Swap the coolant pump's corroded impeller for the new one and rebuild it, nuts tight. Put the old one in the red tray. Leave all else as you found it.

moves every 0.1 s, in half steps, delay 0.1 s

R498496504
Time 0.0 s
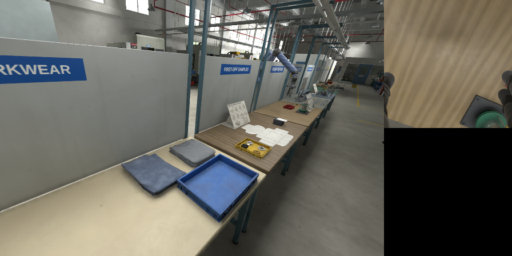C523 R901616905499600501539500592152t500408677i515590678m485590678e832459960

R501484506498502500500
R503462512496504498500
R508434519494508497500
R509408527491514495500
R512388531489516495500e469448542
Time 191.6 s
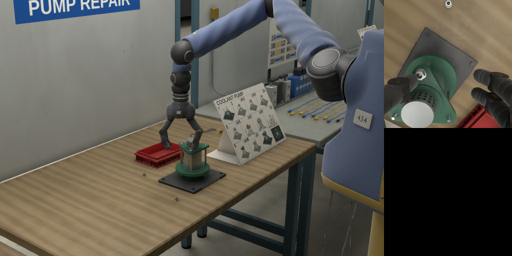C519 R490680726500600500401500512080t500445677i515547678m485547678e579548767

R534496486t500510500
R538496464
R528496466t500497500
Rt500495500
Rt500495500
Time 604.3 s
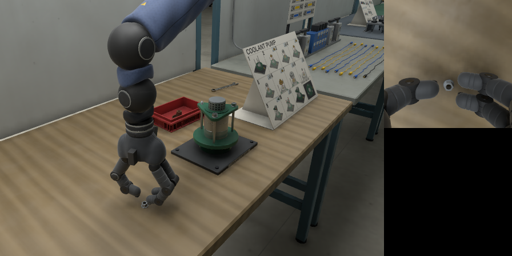C527 R475622402500600500596500471023t500477658i515522660m485522660e536483475

R502498500
hold
hold
hold
R504502500
R504506500
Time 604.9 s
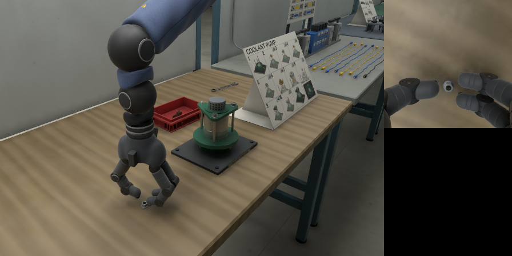C527 R475623402500600500596500471023t500477658i515522660m485522660e536484475

R504508500
R502508498
R502508498
R502508500
R502508500500500500500
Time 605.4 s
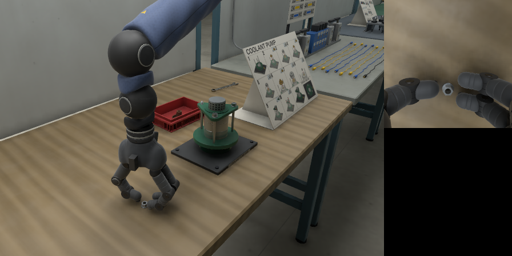C527 R475625402500600500596500472023t500477658i515522660m485522660e536489476

R504510500
R504508500
R502496500i500500501
Rm500500501
hold
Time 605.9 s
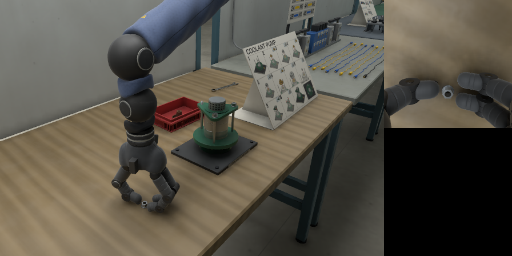C527 R475627402500600500596500472022t500477658i515522659m485522659e537492476

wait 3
Rt500503500i500497500m500497500
Rt500505500i500495500m500495500
Rm500495500
R504496500t500503500i500495500m500495500
Rt500503500i500496500m500495500
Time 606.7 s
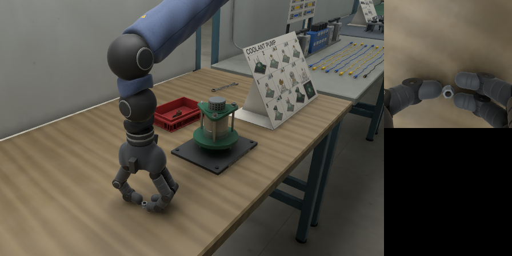C527 R475627402500600500596500472013t500481658i515517660m485517660e537492476

R502496500t500503500i500496500m500495500
Rt500499500i500495500m500501500
Rm500500499
Ri500495500
Rt500499500i500495500
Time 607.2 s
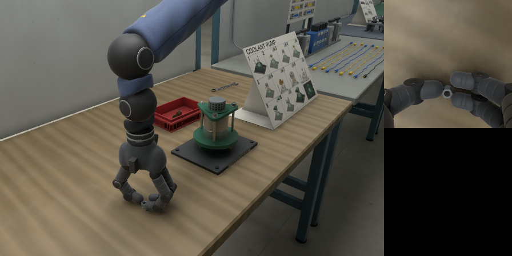C527 R475627402500600500596500472009t500482659i515511660m485515660e537492476

Rt500502500i500500499m500499500
Rt500505498i500500499m500497499
Rt500506498i500499499m500495499
Ri500498499m500495498
hold
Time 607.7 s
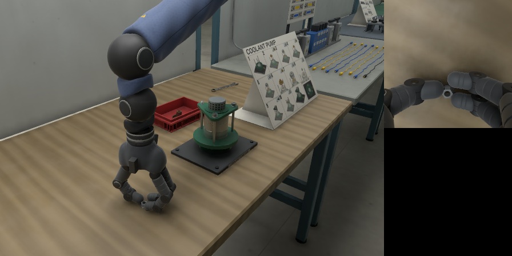C527 R475627402500600500596500472007t500483659i515508659m485515660e537492476

Rt500505497m500494497
Ri500499500
hold
hold
R504494500
R504492500
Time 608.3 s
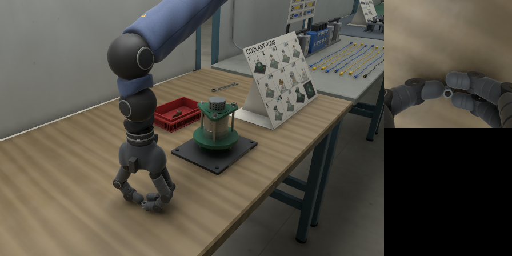C527 R475627402500600500596500472005t500483659i515506658m485515660e537492476

R502486500
R502480498
R502468498
R502458498
R502466500
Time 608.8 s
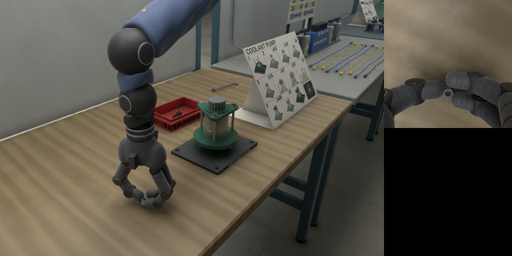C527 R475623402500600500596500471005t500483658i515506658m485516661e536486475

R504484500
hold
hold
hold
hold
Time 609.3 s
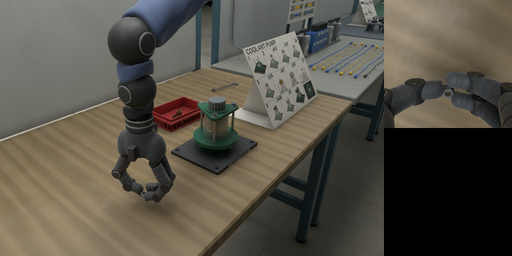C527 R475619402500600500596500472005t500483658i515506658m485516661e536480475

R504468500
R504440502500496500500
R510414514500488500500
R519408527500478500500t500505498m500493496
R530410549500462500500
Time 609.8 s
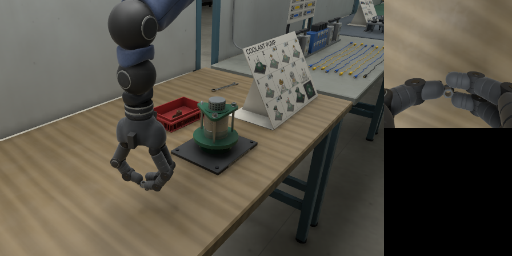C527 R476607404500600500597500477005t500484658i515506658m485516661e539459472

R540420567500448500500
R547428578500440500500
R547432580500436500500
R549436580500436498500
R549438580500436498500
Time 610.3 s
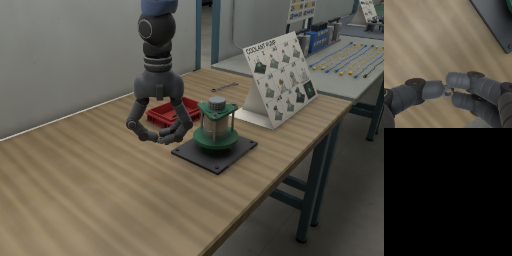C527 R485590420499600500598501521005t500484659i515506658m485516661e553431469

R551444584500434500500
R553450588500430500500
R555462592502428500500
R555476594502426498500
R555488596502424498500
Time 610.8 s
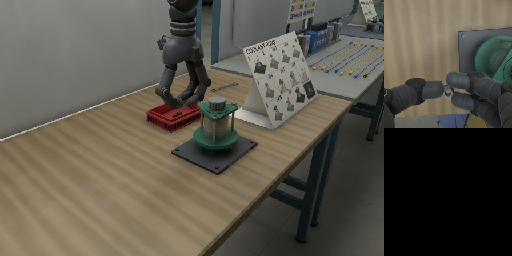C527 R499576445500600500563500578005t500484659i515506658m485516661e575407463

R557496596500424500500
R557498596500424500500
R557496592502426500500
R549502578502436500500
R538512561502450500500
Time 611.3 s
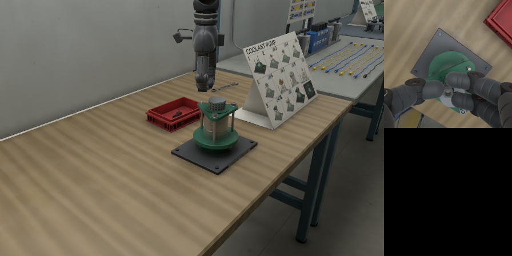C527 R513576470500600500500500600005t500484659i515506658m485516661e582400460

R523522537502470500500
R513528518500486500500
R504520504
R504506500502498500500
hold
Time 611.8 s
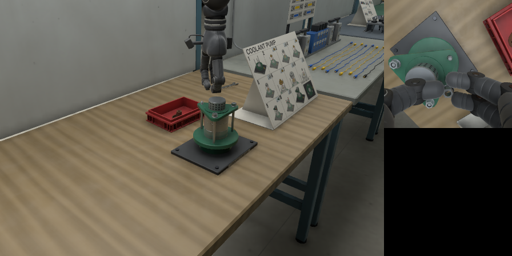C527 R517581477501600499480501598005t500484659i515506658m485516661e580402461

hold
hold
hold
R500500500
hold
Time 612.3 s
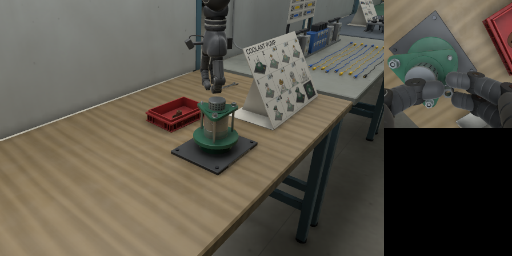C527 R518581477501600500480500598005t500484659i515506658m485516661e579402461

hold
hold
R484496495500500502500
R464496491
R454500490
